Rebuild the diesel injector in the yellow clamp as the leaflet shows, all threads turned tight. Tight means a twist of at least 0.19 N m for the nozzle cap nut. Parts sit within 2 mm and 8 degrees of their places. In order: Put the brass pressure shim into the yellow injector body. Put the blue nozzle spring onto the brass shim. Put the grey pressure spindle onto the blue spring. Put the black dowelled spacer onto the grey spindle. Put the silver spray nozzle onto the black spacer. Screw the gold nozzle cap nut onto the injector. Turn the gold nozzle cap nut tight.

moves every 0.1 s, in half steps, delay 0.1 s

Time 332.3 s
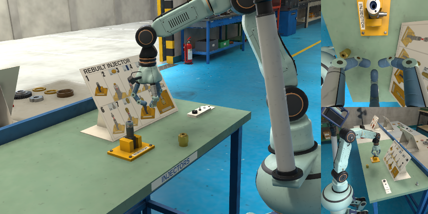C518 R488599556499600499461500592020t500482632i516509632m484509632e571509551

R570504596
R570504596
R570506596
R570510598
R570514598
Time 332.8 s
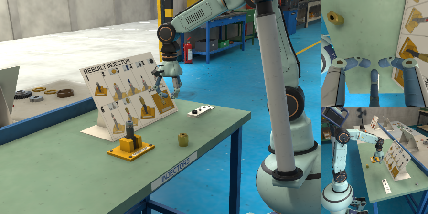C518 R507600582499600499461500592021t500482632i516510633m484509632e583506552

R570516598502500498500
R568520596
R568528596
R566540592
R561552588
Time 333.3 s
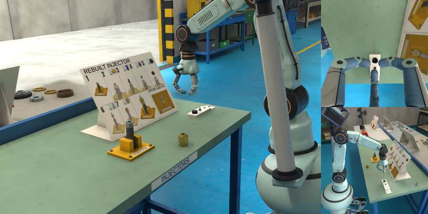C518 R527605608499600499461500592021t500482632i516510633m484509632e584506555

R546564567
R533570546
R518558525
R504538508
R502520500
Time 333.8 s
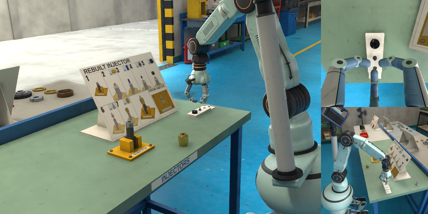C518 R538621624500600499461500592021t500482632i516510633m484509632e579510565

hold
hold
hold
R498508502
R498518504
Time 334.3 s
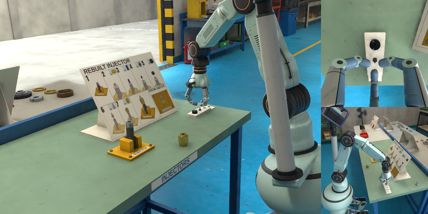C518 R538624624500600500461500592021t500482632i516510633m484509632e578510566

R500524502
R500524500
R500518500
R500512500
hold
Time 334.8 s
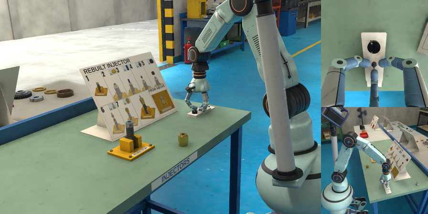C518 R538629625500600500461500592021t500482632i516510633m484509632e576512569

R500502500
Rt500505501i495497500m504498501
hold
Rm504498500
Rt500505500i495497500m505497500
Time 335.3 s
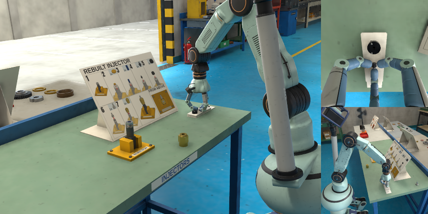C518 R538630625500600500461500592013t500486633i512507633m487507633e576512569

Rt500505500i495497500m505497500
Rt500500499i498498500m505497500
Rt500501498i498498497m502499497
Rt500503497i496497496m504498496
hold
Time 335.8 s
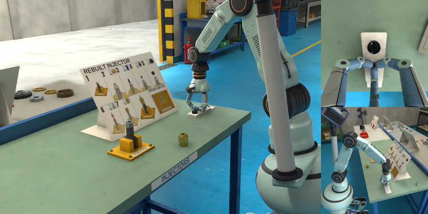C518 R538630625500600500461500592007t500487633i510505633m491505633e576512569

Ri496498498m502499498
hold
hold
R500490500
R500472500
R496448494
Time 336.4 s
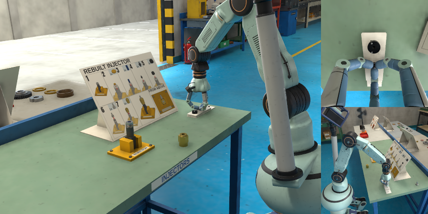C518 R538628624500600500461500592007t500488632i509506633m490506632e576512569

R489428487
R472416464
R456416441500498498500
R441426421500496498500
R434446410498496500500
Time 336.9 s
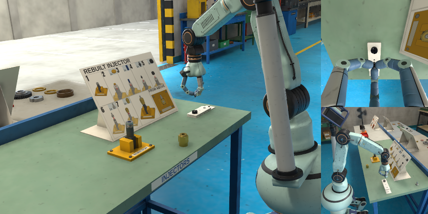C518 R531608615500600501460499592007t500488632i509506633m490506632e582507558

R430460404498496500500
R428470402498496500500
R428478398498496500500
R426482398498496500500
R426488398498496502500t500502499i497498497m503497498
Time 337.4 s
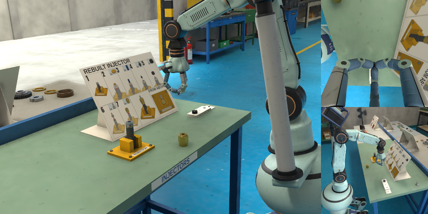C518 R512598588501600501457499590007t500488632i509506633m490506632e585505552

R423490394498496502500
R426494396498496500500
R423494394498494500500
R423498394
R423500394498496502500
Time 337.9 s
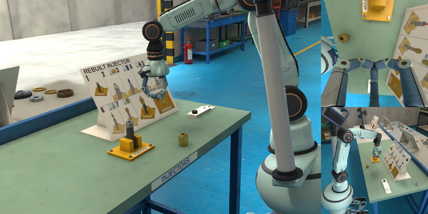C518 R491595561501600501453499588007t500488633i509505632m490505632e575508551

R423502394498496502500
R426504398
R432512408498498500500
R443520423
R465526450498498502500
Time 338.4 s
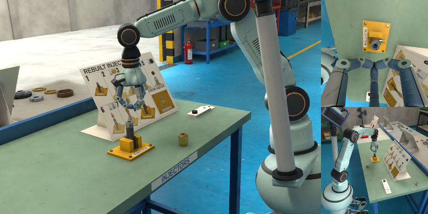C518 R472597534501600501451500587007t500488633i509506632m490505632e557515545

R485528479
R498516496
R500506500
hold
hold
R498502500496500496500
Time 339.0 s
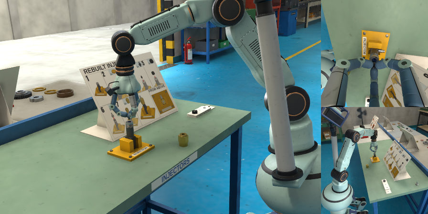C518 R469601530500600500451500587007t500488633i509505632m490505632e552518543

R498502500492500494500
R498504500490500493500
R500504500490500493500
R498510500
R500516500
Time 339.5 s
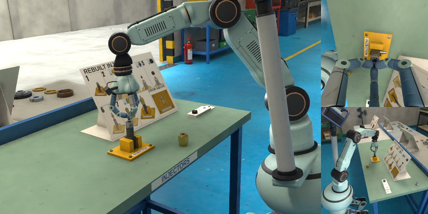C518 R469602530505600493451508587007t500488633i509505632m490505632e550520544

R502516500t500503498i498498499
R500512500
hold
R500502500
hold
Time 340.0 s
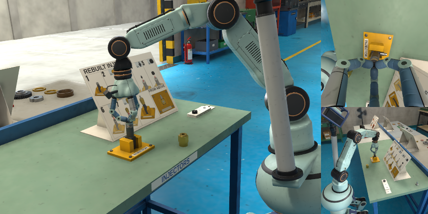C518 R468605530505600493451509587007t500488633i509505632m490505632e549521544

hold
R500502500
Rt500502498m502498498
Rt500501500i499500500m501499500
Rt500499500i501501500m499501500
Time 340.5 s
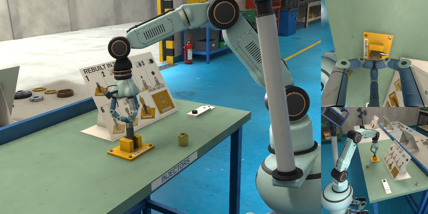C518 R469605530505600493451509587007t500488633i509505632m490505632e549521544

Rt500497500i503502500m497502500
Rt500494500i505503500m495503500
Ri506503500m495503500
Ri504502500
hold
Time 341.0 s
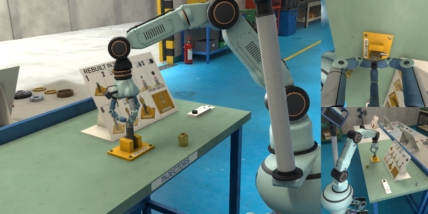C518 R469605530505600493451509587017t500483633i513508632m486507633e549521544

hold
hold
R500488500t500495500i505503500m495503500
R502474504t500493500i506504500m494504500
R515468521500502500500
R531470544500504500500
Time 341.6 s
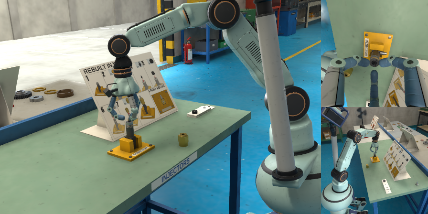C518 R469602530505600493451509587028t500478633i519511632m481510632e549520544

R550478569502512498500
R566488590502518498500
R572494600504526500500
R572498600506530500500
R572502600506532500500
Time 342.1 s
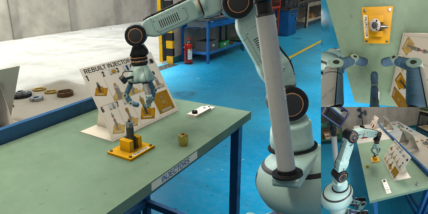C518 R483598550504600493463508593034t500475633i521513632m478512633e564512550

R574504602504534500500
R574506604504534500500
R574508604506534498500
R572510600506532498500
R572514600506532500500
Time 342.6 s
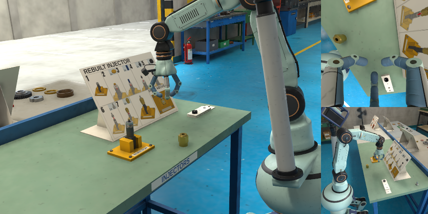C518 R503599577502600495494505600034t500475633i521513632m478512633e579507553

R574522602506534502500
R570528598504532500500
R570540596504532500500
R564554590506530500500
R550568569504520500500
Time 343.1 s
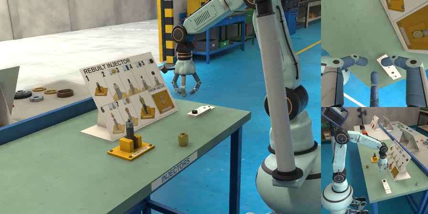C518 R523606604500600498524502597034t500475633i521513632m478512633e583506555

R537578550504512500500
R518564527504506500500
R504542508
R500520500
hold
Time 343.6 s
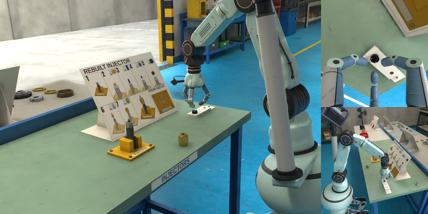C518 R531622615500600500535500594034t500475633i521513632m478512633e578509562

R500502500500500500500
hold
hold
R500508500
R500520502
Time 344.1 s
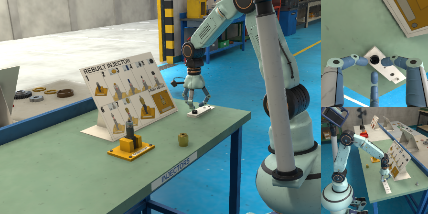C518 R531623615500600500535500594034t500475633i521513632m478512633e578509563

R500528502
R500532500
R500524500
R500514500
R500506500
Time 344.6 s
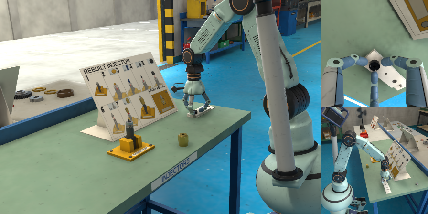C518 R531629615500600500535500594034t500475633i521513632m478512633e575511566

hold
Rt500506500i496497500m504498500
hold
Rt500506500m504498500
Ri496498500m504498500
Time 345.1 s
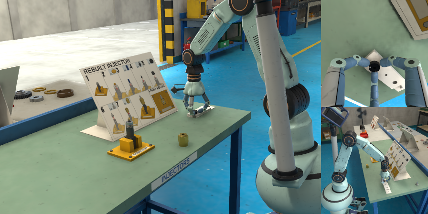C518 R531630616500600500535500594026t500480632i518510632m481511632e575511566

Rt500503500i496498500m504498500
Rt500498500i499499500m500500501
Rt500500499i498499499m502499499
Rt500502498i496498497m505497497
Rt500505497i493497495m507496495
Ri494497496
Rt500503498
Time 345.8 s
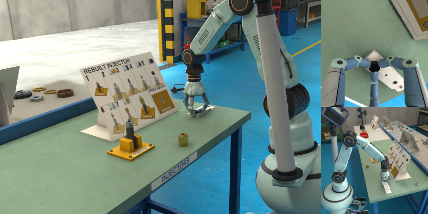C518 R531630616500600500535500594020t500482632i516509631m484509632e575511566

Rm506497497
hold
R500498500
R500488500
R500472498
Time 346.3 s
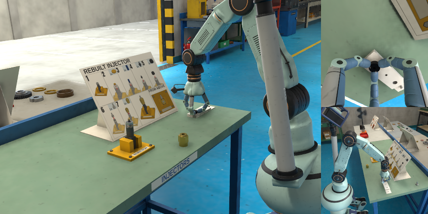C518 R531630615500600500535500594020t500482631i516509631m484509632e575511566

R496450496500494500500
R491430489500484500500
R476418469500464500500
R463416450500442500500
R456432441498430500500
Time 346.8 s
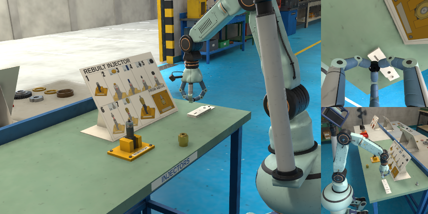C518 R528613611500600501516500599020t500482631i516509631m484509632e581507559

R454450437498422500500
R452464437498418500500
R452472435498420500500
R450476433498420500500
R452482431498420500500
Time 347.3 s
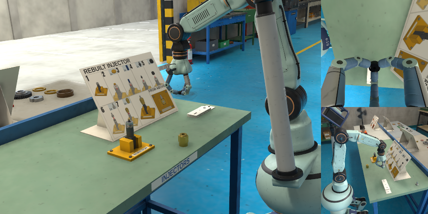C518 R515601593500600500445500583020t500482631i516508631m484509632e584505553

R450486431498420500500
R450488429498418500500
R448490429498420500500
R450492429498420500500
R450494431498420500500
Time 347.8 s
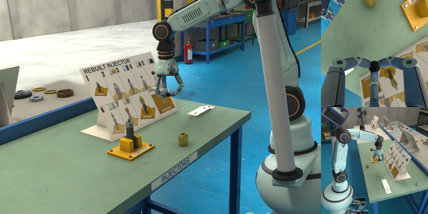C518 R501597574501600501402501522020t500482631i516508631m484509632e580506552

R450494431498420502500
R448496429498420502500
R450496431498420500500
R450498431498420500500
R447498427498420500500
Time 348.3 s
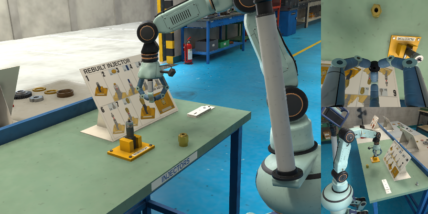C518 R487596555500600501415501448020t500482631i516508631m484509632e571509551

R445500421498422500500
R441504417498428500500
R443510419498446502500
R450518429498464502500
R469524456498482500500
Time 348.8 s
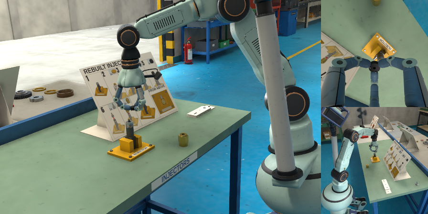C518 R472597533500600500461500408020t500482631i516508631m484509632e557515545

R487524483
R496514498
R500506500500500502500
hold
hold
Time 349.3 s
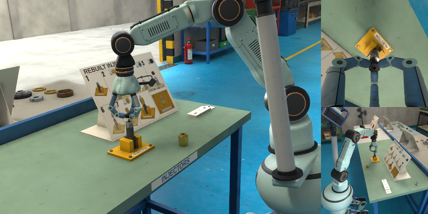C518 R469601529500600500466500406020t500482631i516508631m484509632e552519542

R500502502500502502500
R500506502502504504500
R502512500
R502516500
R500518500
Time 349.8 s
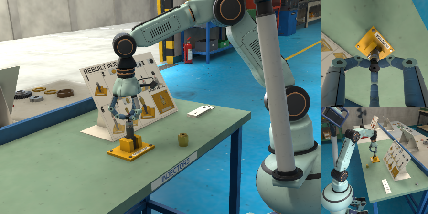C518 R469603529498600501465500406020t500482631i516508631m484509632e553518543

R500516500
hold
R500502500
hold
hold
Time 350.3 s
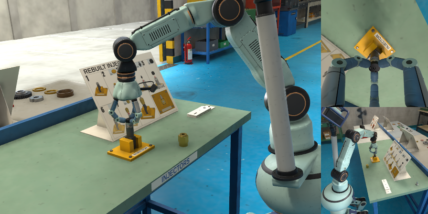C518 R469606530498600501465500406020t500482631i516508631m484509631e552519542

Ri496499499m505498498
Rt500501499i498499499m502499499
Rt500499500i501500500m499500500
Rt500497500i503502500m497502500
Rt500496500i504502500m497502500
hold
Rt500498500i502501500m498501500
Rt500498501i501501501
Ri501501501m498501501
Ri501501501
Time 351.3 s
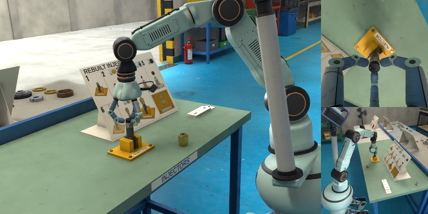C518 R469606530499600501465501406030t500476632i520511632m480511632e552519542

hold
hold
R500490500i500501500
R500480500
R500470500
R500466500
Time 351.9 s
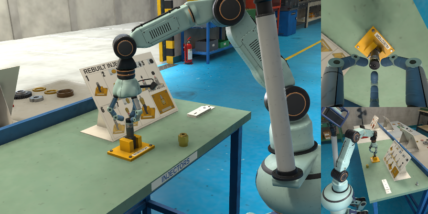C518 R469603530498600501465500406032t500476632i521512632m479512633e552518543

R500470500
R500478500
R498488500
hold
R500500500
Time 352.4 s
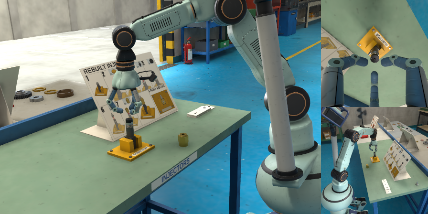C518 R469597530498600501465500406032t500476632i521512632m479512633e554517543

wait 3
R500498500
R500488500e500488498
R500474500e500476498
R500464500e500466496
R500456500e502462498
R500452500e502460498
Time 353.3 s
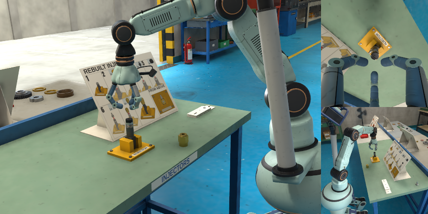C518 R469592530498600501465501406032t500476632i521512632m479512633e554513542

R498452502e500460498
R498456502e500458498
R500460500e500458498
R500458500e500458498
R498458500502500500500e500458498
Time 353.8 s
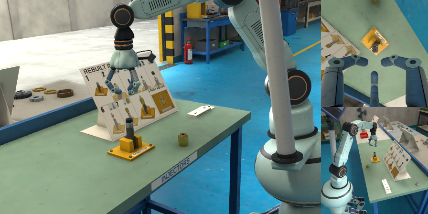C518 R469579530498600501465500406032t500476632i521512632m479512633e554502542

R498458502e500456498
R500458500e500454500
R500458500e500452500
R498458500e500450500
R498456502e500448500
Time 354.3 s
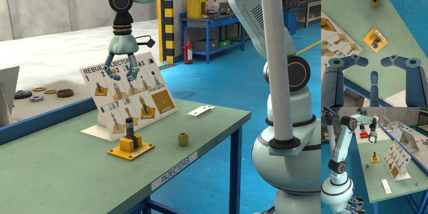C518 R469567530498600502465501406032t500476632i521512632m479512633e554489541

R498460502e500448500
R500464500e498448498
R502472500e498448498
R502482498e498458498
R502496498
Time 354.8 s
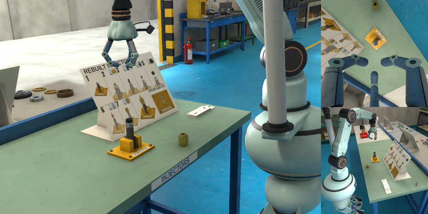C518 R469557530498600502465501406032t500476632i521512632m479512633e553476541

R504504498
hold
hold
hold
R496488504t500498500i502501500m499501500
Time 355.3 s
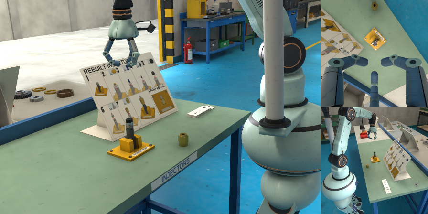C518 R469556529498600502465501406032t500476632i521512632m479512633e553473541

R498480506
R507482524t500499500m499501500
R515490549498502500500
R527500581498506500500
R538508602500510500500
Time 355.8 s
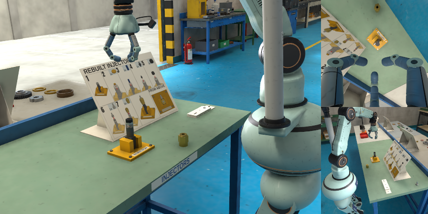C518 R471553535498600501464501407036t500474632i523513632m478513633e556472543

R551512609500514500500
R561512611500518500500
R567514608502522500500
R569514606502524498500
R571514606500528498500
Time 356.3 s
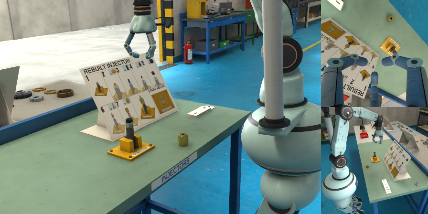C518 R485557564498600501451499413036t500474632i523513633m478513633e567467551

R571516606500528498500
R569516606502528498500
R565516608502528500500
R557516613502528500500
R549518615502526498500
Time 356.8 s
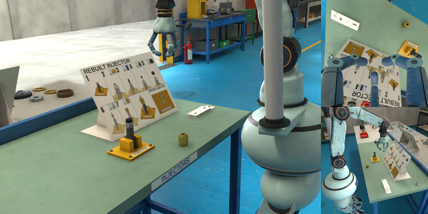C518 R504561593498600500430499429036t500474632i523513633m478513633e576465556

R537518620502526498500
R528520625502528498500
R514520627502528498500
R500520628502528500500
R486520627502528500500
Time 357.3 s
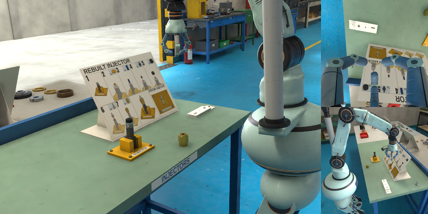C518 R514566626499600500414499448036t500474632i523513632m478513633e570470570

R476524626502528500500
R467532620502528500500
R461542619502528500500
R455554611502528500500
R452566601502526500500
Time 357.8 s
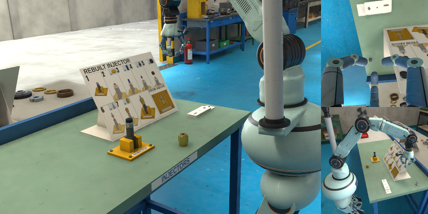C518 R508574659500600499404500472036t500474632i523513632m478513633e558487593

R449584585502526500500
R446600567502526500500
R447610543502520502500
R450618527502516502500
R459614517502512502500
